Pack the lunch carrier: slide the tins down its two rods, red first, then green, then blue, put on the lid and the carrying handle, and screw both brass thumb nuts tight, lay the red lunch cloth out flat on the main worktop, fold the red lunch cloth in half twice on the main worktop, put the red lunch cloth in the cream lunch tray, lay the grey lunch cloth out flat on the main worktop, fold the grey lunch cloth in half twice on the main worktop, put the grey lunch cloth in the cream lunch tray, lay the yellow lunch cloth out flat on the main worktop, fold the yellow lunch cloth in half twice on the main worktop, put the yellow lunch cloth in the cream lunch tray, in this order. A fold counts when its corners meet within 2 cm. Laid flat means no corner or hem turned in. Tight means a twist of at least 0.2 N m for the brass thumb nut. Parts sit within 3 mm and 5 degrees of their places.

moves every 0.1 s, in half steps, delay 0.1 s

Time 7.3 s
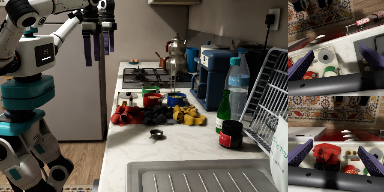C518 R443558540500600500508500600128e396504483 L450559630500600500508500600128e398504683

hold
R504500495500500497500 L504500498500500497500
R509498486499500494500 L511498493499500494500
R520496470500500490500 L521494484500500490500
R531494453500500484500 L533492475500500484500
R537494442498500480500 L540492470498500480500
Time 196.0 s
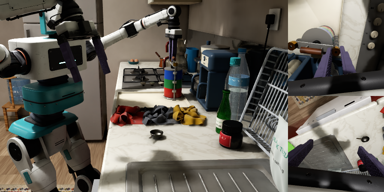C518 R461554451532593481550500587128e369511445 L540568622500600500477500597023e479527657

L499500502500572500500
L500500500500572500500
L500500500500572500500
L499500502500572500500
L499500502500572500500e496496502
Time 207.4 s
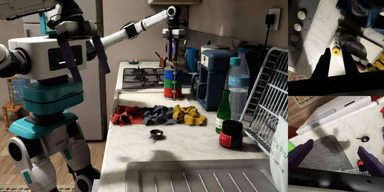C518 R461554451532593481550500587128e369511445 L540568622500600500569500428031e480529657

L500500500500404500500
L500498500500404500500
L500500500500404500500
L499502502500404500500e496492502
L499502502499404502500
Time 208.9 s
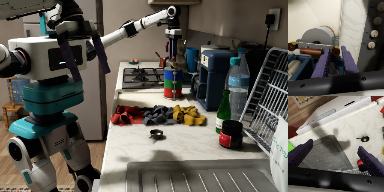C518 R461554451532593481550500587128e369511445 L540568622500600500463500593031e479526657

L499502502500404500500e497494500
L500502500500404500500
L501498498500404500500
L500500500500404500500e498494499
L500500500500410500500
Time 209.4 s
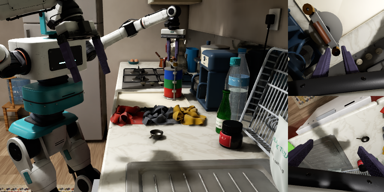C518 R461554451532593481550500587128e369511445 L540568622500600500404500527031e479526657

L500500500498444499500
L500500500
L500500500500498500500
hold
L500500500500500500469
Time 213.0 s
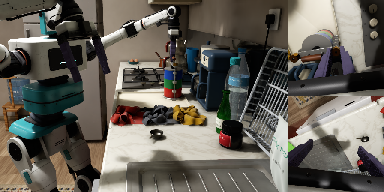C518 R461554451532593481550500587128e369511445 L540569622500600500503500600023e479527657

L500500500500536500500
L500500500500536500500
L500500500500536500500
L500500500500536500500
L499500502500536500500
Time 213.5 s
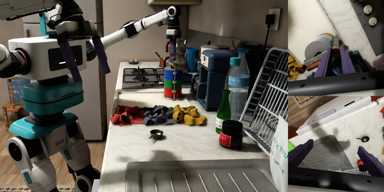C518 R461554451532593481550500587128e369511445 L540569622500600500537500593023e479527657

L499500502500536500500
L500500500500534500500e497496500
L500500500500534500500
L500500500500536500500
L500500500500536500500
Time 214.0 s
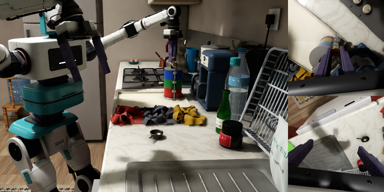C518 R461554451532593481550500587128e369511445 L540569622500600500566500575023e479527657

L499500502500536500500
L499500502500536500500
L500500500500536500500
L500500500500534500500
L500500500500534500500
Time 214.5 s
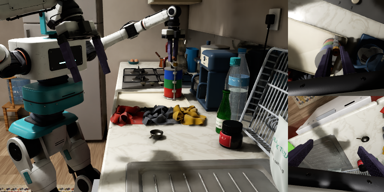C518 R461554451532593481550500587128e369511445 L540569622500600500587500549023e480528657

L499500502500536500500e496496502
L499500502500536500500
L500500500500536500500
L500500500500536500500
L500500500498536499500
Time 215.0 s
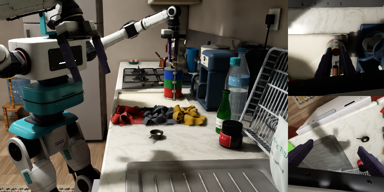C518 R461554451532593481550500587128e369511445 L540569622500600500599500516023e480528657

L500500500498534499500
L500500500500534500500
L500500500500536500500
L500500500500536500500
L500500500500536500500e496496502
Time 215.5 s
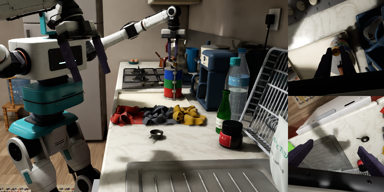C518 R461554451532593481550500587128e369511445 L540569622500600500598500482023e480529657

L500500500500536500500
L500500500500536500500
L500500500500536500500
L500500500500534500500
L500500500500534500500
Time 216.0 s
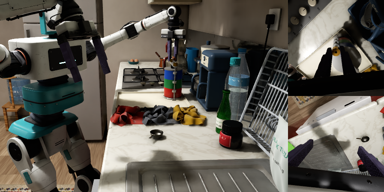C518 R461554451532593481550500587128e369511445 L540569622500600500587500450023e480529657

L500500500500536500500
L500500500500536500500
L500500500500536500500
L500500500500536500500
L500500500500534500500e496496502
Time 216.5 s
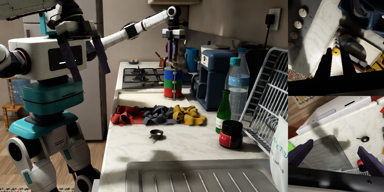C518 R461554451532593481550500587128e369511445 L540569622500600500565500424023e480529657

L500500500500534500500
L500500500500536500500
L500500500498534499500
L500500500498520499500
L500500500500506500500
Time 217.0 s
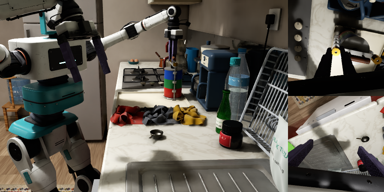C518 R461554451532593481550500587128e369511445 L540569622500600500538500407023e480529657

hold
hold
L500500500500500500510
L500500500500500500508
hold
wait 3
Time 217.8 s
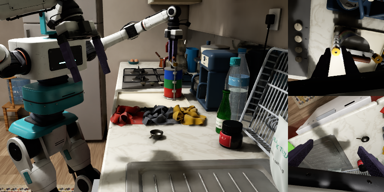C518 R461554451532593481550500587128e369511445 L540569622500600500537500407031e480529657

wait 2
L500500500500460500500
L500500500500418500500
L500500500500404500500e496494502
L500500500500404500500
L500498500500404500500
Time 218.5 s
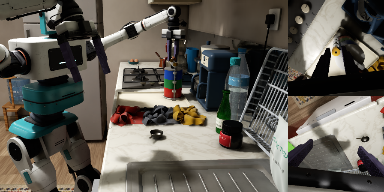C518 R461554451532593481550500587128e369511445 L540569622500600500581500442031e480529657

L499500502500404500500
L500500500500404500500e497494500
L500500500500404500500
L500500500500404500500
L500500500499404502500e498494499
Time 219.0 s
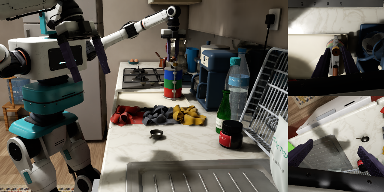C518 R461554451532593481550500587128e369511445 L540568622500600500596500529031e480528657

L500500500499404502500
L500500500500404500500
L500500500502404501500
L500500500500404500500e498492499
L500500500500404500500
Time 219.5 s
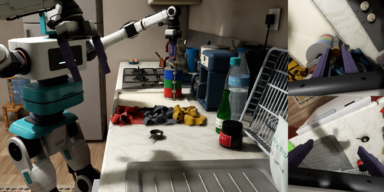C518 R461554451532593481550500587128e369511445 L540569622500600500535500594031e480528657

L500500500500404500500
L500500500500404500500
L500500500500404500500e497494500
L500500500500402500500
L500498500500404500500
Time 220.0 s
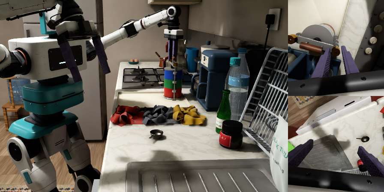C518 R461554451532593481550500587128e369511445 L540569622500600500447500585031e479526657

L500500500499404502500e498496499
L500502500500404500500
L500500500500404500500
L500500500498410499500e496494502
L500500500498444499500
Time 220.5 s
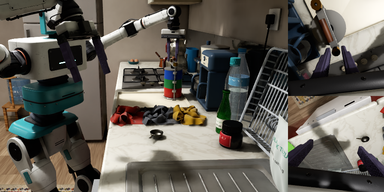C518 R461554451532593481550500587128e369511445 L540569622500600500401500510031e479526657

L500500500500480500500
L500500500
hold
L500500500500502500469
hold
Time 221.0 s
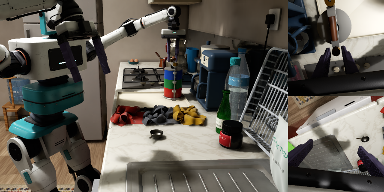C518 R461554451532593481550500587128e369511445 L540569622500600500400500493031e478525657

hold
hold
hold
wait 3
L500500500500516500500
L500500500500530500500
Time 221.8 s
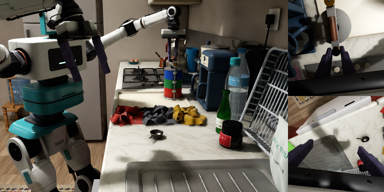C518 R461554451532593481550500587128e369511445 L540569622500600500400500495023e478525657

L500500500500536500500
L500500500500536500500
L500500500500536500500
L500500500500536500500
L500500500500536500500
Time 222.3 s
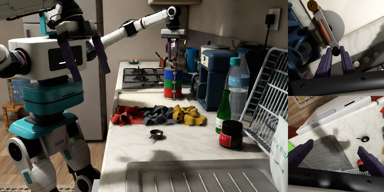C518 R461554451532593481550500587128e369511445 L540569622500600500404500529023e479526657

L500500500500536500500
L500500500500534500500e497496500
L500500500500534500500
L500500500500536500500
L500500500500536500500
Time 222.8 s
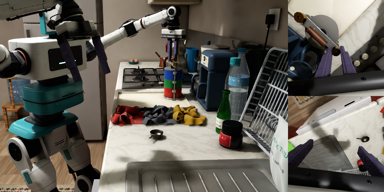C518 R461554451532593481550500587128e369511445 L540569622500600500420500559023e479526657

L500500500500536500500
L500500500500536500500
L500500500500536500500
L500500500500536500500
L500500500500534500500
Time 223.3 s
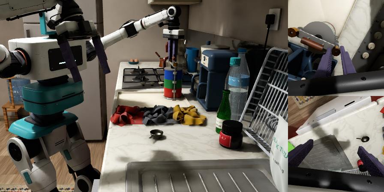C518 R461554451532593481550500587128e369511445 L540569622500600500445500583023e479527657

L500500500500534500500e496496502
L500500500500536500500
L500500500500536500500
L500500500500536500500
L500498500500536500500
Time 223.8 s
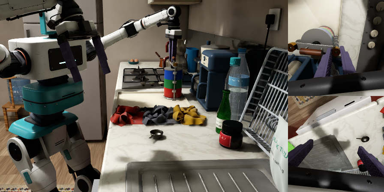C518 R461554451532593481550500587128e369511445 L540569622500600500476500597023e479526657

L500498500500536500500
L500498500500534500500
L500500500500534500500
L500500500500536500500
L500500500500536500500e497496500
